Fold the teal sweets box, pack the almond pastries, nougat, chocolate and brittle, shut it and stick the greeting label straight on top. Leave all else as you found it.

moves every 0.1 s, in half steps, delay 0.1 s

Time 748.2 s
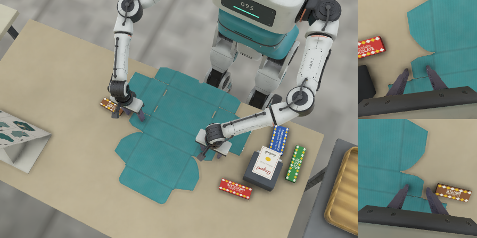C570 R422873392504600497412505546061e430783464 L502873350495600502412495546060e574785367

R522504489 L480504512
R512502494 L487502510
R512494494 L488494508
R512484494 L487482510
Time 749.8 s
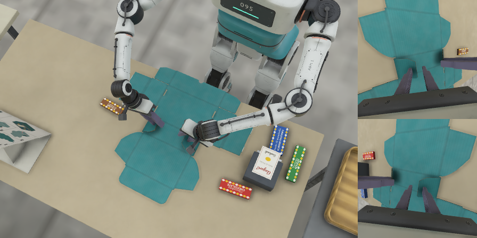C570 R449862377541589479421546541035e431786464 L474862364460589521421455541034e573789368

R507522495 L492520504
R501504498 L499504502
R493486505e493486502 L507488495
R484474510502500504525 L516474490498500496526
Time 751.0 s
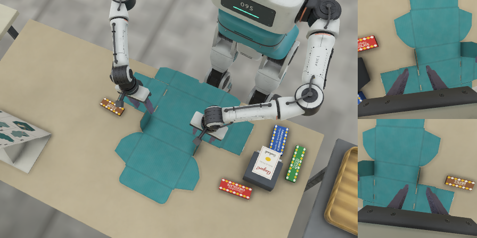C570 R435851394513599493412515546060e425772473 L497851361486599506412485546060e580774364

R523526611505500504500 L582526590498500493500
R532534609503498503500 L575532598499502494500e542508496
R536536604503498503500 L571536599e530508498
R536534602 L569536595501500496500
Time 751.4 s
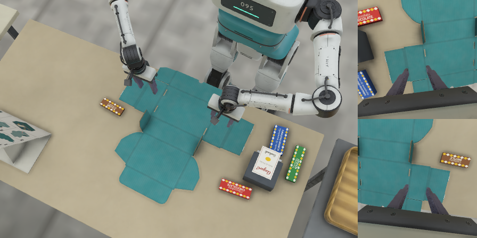C570 R439856419507600495412509546060e420771494 L515856380492600503412491546060e593774362

R530534589503500500500 L560536582
R523536570 L546536564
R514544540 L528544538
R506548515 L511548514
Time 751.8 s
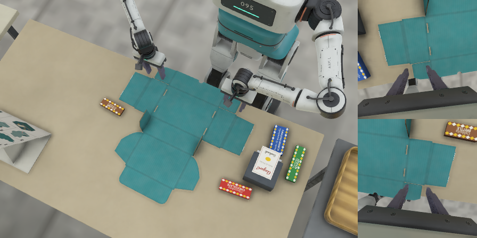C570 R445864438506600496412507546060e420774509 L528864398493600503412493546060e597778362

R500544503 L500544503
R500534500 L500532500
R500516500 L500516500e494502501
R500506500e499498494 L500506500
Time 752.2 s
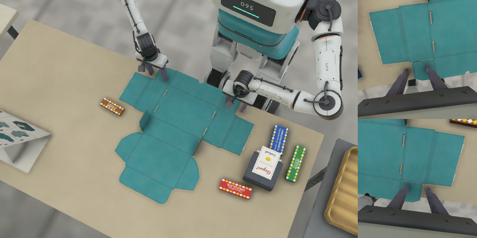C570 R446873440506600497412507546060e420777508 L529873400494600503412493546060e597784362

Re499496494
hold
hold
R511506496 L492506506
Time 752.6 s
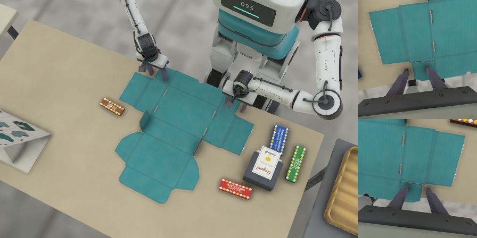C570 R446873440506600497411506546060e420776507 L529873400494600503412494546060e596783362

R520504491 L483506512
R529504487 L473504517
R529504487 L472504518
R520504491 L480504512
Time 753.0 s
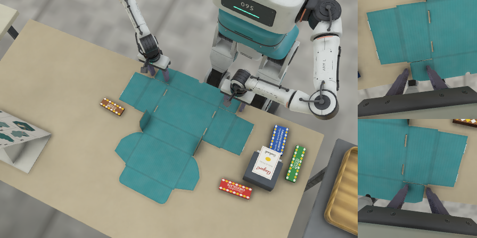C570 R448873439505600497412506546061e420777505 L527873401496600502411495546062e592784363

R512502494 L489502507
R511494496 L489494507
R512482494 L489482507
R516468493 L485466506
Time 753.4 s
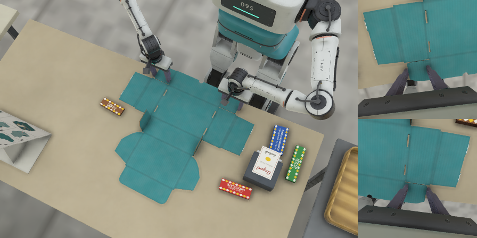C570 R450873438504600498412505546062e420777504 L526873402496600502411496546062e590784363

R520458491497500495500 L480456509504500508500
R531448484494500488500 L469448516506500512500
R545444477490498481473 L455442523509500518472
R561448470483498470500 L438444532516500531500e517490498
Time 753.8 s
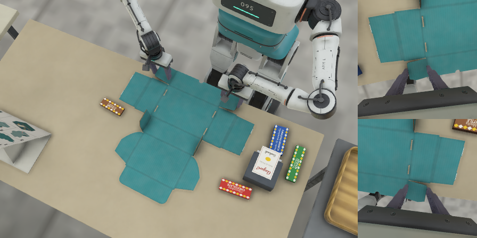C570 R452864437506600497412507547063e419774505 L524864403494600503411493546063e591780362

R574460463480498461500 L426458537521502540500e534504497
R584490457479498457500 L415490544523502545500
R581530458482500459500 L416528543522500539500
R562556468487500471500e500526484 L435560532517500527500
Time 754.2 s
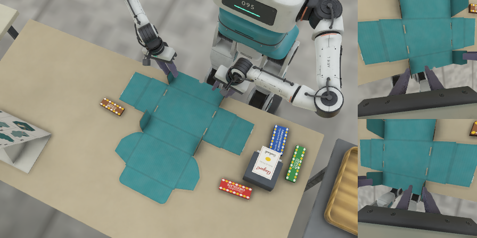C570 R466853430528595485416532543034e420773508 L511852410471595514416468544039e594779362

R548556472490500481500 L449558525509500520500
R531544484492500491500 L470544517504500514500
R516536493495500493500 L482534509
R507520498 L490520502502500504500
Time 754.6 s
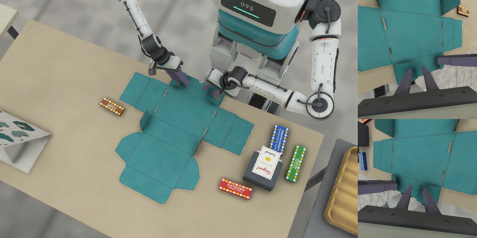C570 R476865424542588479422547541035e420779503 L500865416459588522421453541035e592792364

R500504500 L498506499
R493488505500500503500 L508488496498500499500
R484474507503500505500 L518474491497500495500
R469458516505500509500 L531456484495500491500e510456488
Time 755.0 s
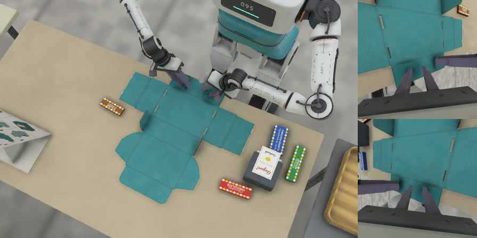C570 R476866424543588478422548540035e420780504 L500866416458588522422452541034e593793365

R453446523509500518525 L547444474493500484526e511442486
R435444532516500531500 L562446462484500469500e493428487
R417450535521500540500 L573452451479500460500
R404464533519500534500 L577464434482500465500
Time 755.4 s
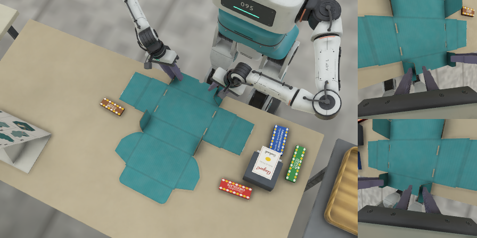C570 R466855430529594484416533544046e420774508 L510855410470594515416466543034e594781362

R399478526514500521530 L574478419489500476540
R397494512509500515500 L566494412493500484530
R398512499506500512500 L556510409494500488500
R399534482505500509500e496500476 L543534406495500491500
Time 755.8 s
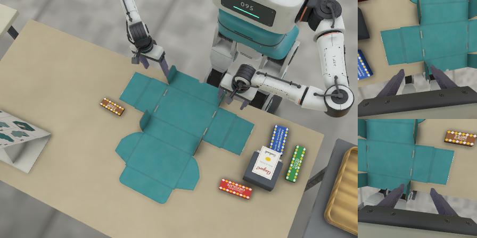C570 R444850435511599494412513546090e420770511 L525850393488599506412487545090e602772361

R401552466505500507500 L531554404496500492500
R412558462502500507500 L524558411e520516504
R427558469501500506500 L520556428498500496500e509514502
R455556482 L513556456497500497500
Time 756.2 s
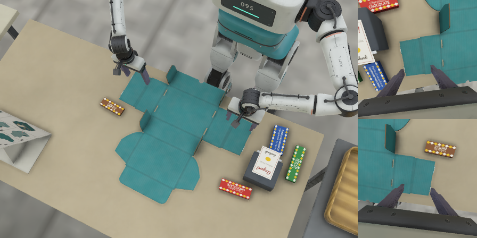C570 R423859429507600498412507546090e419772503 L533860373494600504411493546090e610775362

R481556492 L504556483
R495546496 L501544496
R500534500 L500532500
R501518498 L500516500
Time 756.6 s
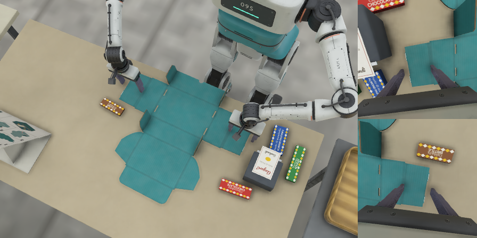C570 R417871427505600498412506546090e420777498 L535871367496600503411495546090e609780362

hold
hold
R511504493 L489504507
R523504488 L479504514
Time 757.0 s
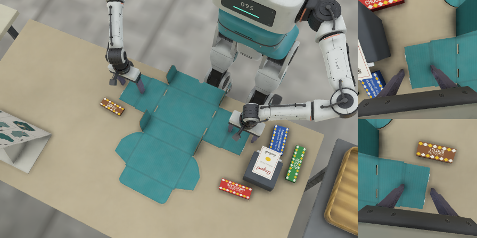C570 R417873427504600498412505546090e420777498 L535873367496600502411495546090e608781362

R531504484 L470502517
R530502486 L470502517
R520502491e500496490 L480502512
R516500493498498496500 L485500509
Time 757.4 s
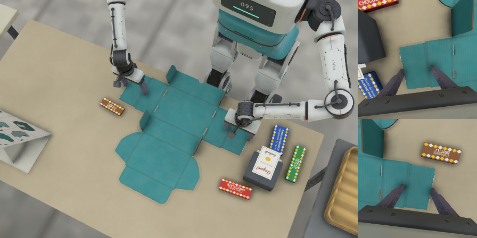C570 R421873425503600498412503547092e420778496 L531873369497600501411497546092e604782362

R518488491 L485488509
R518474491496498492500 L484474510504500508500
R521456486493500487500 L477454512507500513500
R531444484491500482500 L472442516509502518500e521478499
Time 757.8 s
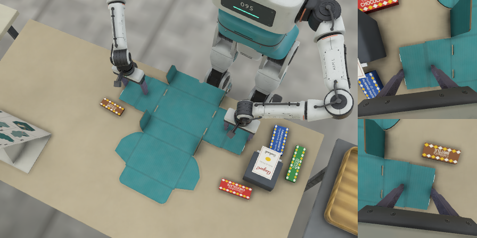C570 R421871425503600498411504546093e420776496 L531871369497600502411497546093e604781362

R540440479490498481500 L461438520509502520500e518478500
R550442474488498477500 L451440525512502523500e516484500
R558454470488498477500 L442448530512500523500
R559468468491498480500 L441464532509500520500
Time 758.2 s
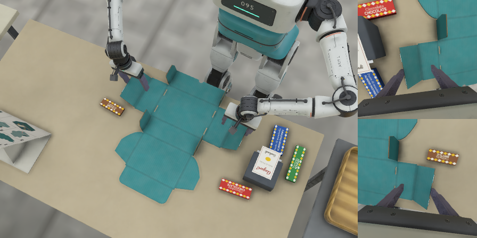C570 R426857422513599493412514546092e419772499 L526858372487599507412486545093e608775362

R553484473493498484500 L446480528507502516500
R539494480 L461494520507502511500
R513502493 L488502506503500505500
R488504506500500497500 L511504493502500501500
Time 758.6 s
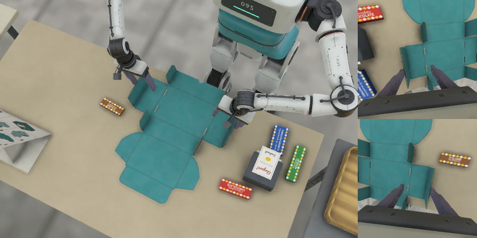C570 R435851417520597489414523545091e419772498 L517851377479597511414477545091e604775361

R474504513 L519502490
R469504516500500500500 L515498491500500500500
R453508526500500500500e499496523 L498486499495500493500
R442520530498500499500e499498523 L478478505492502488538
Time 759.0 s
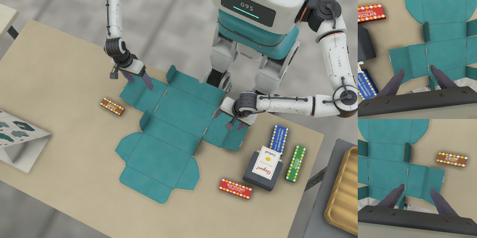C570 R430852420520597490414523545090e419772501 L520851375480597511413477545090e607775362

R451538525498500496500 L457476511490514487500
R469548516497500495500 L449478515490530490500e415478503
R484546507498500496500 L449490518490552497500e429486504
R495536503497500497500 L452504518490572502500e447498505
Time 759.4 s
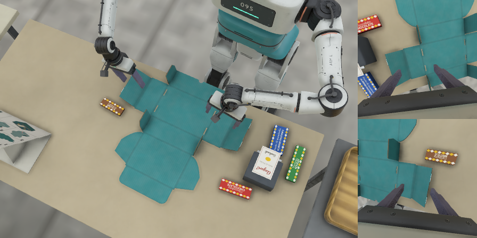C570 R420859425523597488414526544090e419774504 L512846377489599506418488556122e593770361

R500520500498500499500 L450510516491590505500e452504508
L448510520491600508500
L445510523490604510500
L445510520490600510500
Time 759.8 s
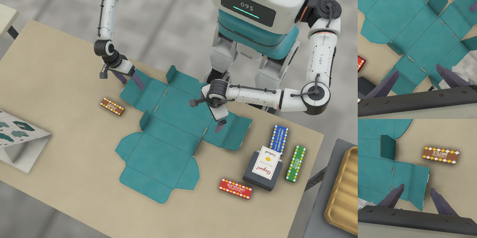C570 R420864425525596487415528544090e419776503 L501847381490599505469492595128e581771363

L453512516491586508500e455508515
L463520514492570506500e467508512
L475542508493546505500e476524511
R500500500 L488566506497526503500e485534509
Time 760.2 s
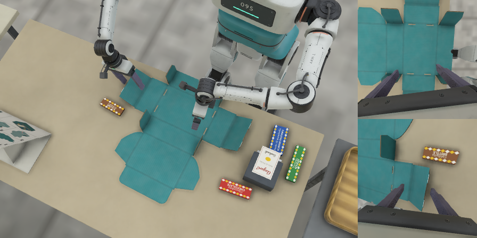C570 R420864425524596487415528544090e419776503 L490851385488599506535498594128e571774366

L493578502499512502500
L499578502
L500562500
L500546500
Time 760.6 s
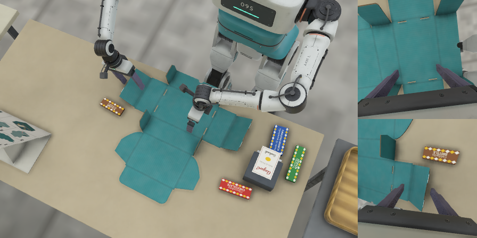C570 R420864425524596487415528544090e419775503 L489866386488599507546500589128e568782369

L500536500
L501530498
L501528498
L501528498500500500500
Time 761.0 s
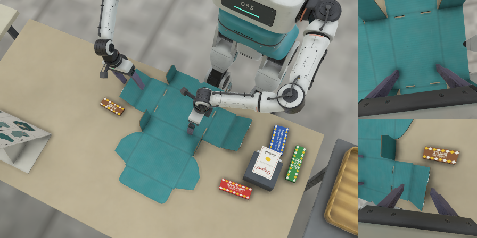C570 R420863426524596487415527544090e419775503 L488872386488599506546500589128e568786370

hold
hold
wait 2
R498502496
R497504495
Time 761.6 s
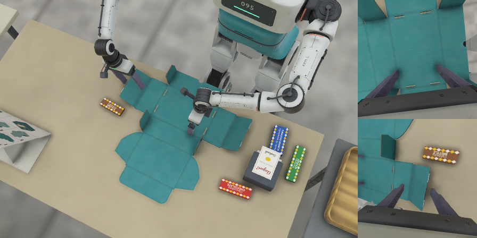C570 R420864426524596487415527544090e419775503 L488872386488599506546500589128e568786370

hold
hold
hold
R512498492498500493500
R530496483493500487500
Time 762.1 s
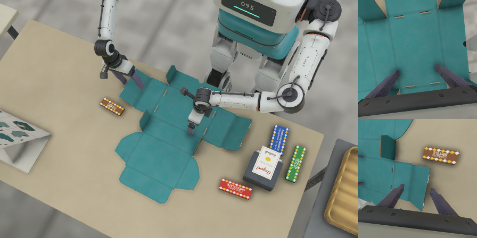C570 R420864425524596487415528544090e419776503 L488872386488599506546500589128e568786370

R546496473493500484500
R555498467493500487500
R562514465498500493500
R551530472502500501500
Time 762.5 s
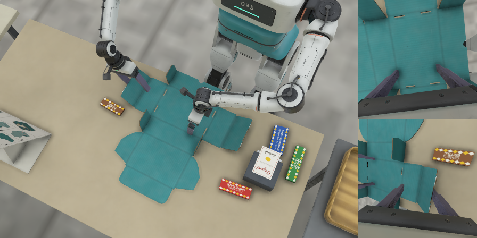C570 R429862420533593482418538542091e420777502 L488872386488599506546500589128e568786370

R538530479502500504500
R524520483
R513512490
R508502494
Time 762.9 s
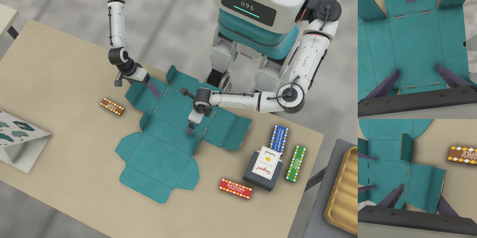C570 R437868416531594483417535543092e420779497 L488872386488599506546500589128e568786370

R508486494498500493500
R510470490494500488500
R520454488491498485500
R531444481491498485500
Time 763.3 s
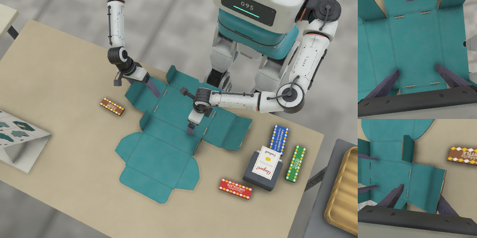C570 R437865416533593482418538543092e420779498 L488872386488599506546500589128e568786370

R550446471494500488500e499484492
R558456467
R566474463501500498500
R567494462505500504500
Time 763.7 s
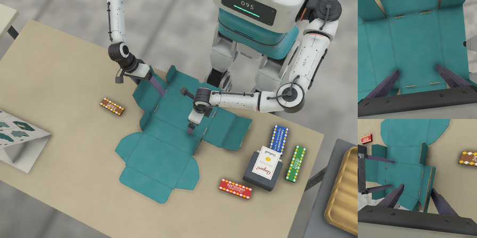C570 R446853411539590479420544542091e420775498 L488872386488599506546500589128e568785370

R567508462505498507500
R562518465502498507500e509500445
R548524472502500504500e508498455
R531524481502500501500
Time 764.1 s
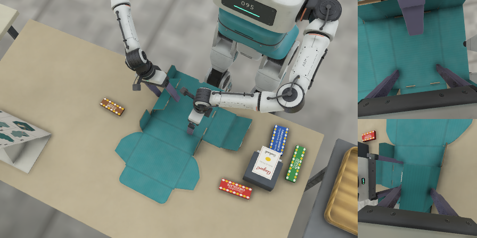C570 R461854404534592482418538542092e421775486 L488872386488599506546500589128e568786370

R514518489
hold
hold
hold
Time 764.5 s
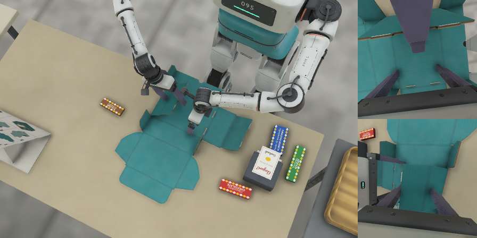C570 R466857401533593483417537543092e422775482 L488872386488599506546500589128e568786370

R483496505502500501500
R469484513502500504500
R447468524503500505500
R433448531505500509497
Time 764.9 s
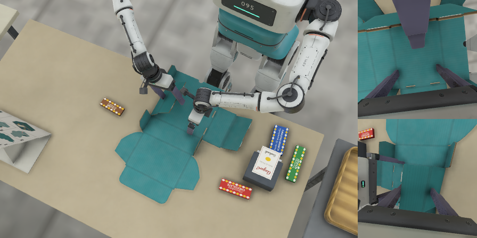C570 R463855403531594484417535543090e421774483 L488872386488599506546500589128e568786370

R435422529509500518500
R443406526512500520538
R458410517510494519500e502452504
R471428510507482516500e505456494 L501526498
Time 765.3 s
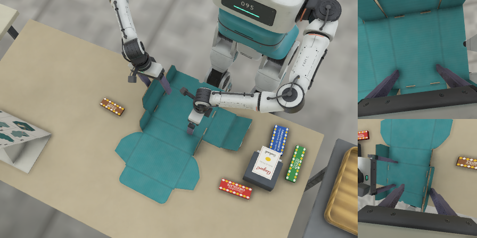C570 R450838409520597489414523545088e420766490 L488872386488599506546500589128e568786370

R491456498501462511500 L501512498
R509482486495442509500 L501492498
R525498479491422508500 L501458498e506474492
R535502477489406507500 L500422500502500501462e506454489
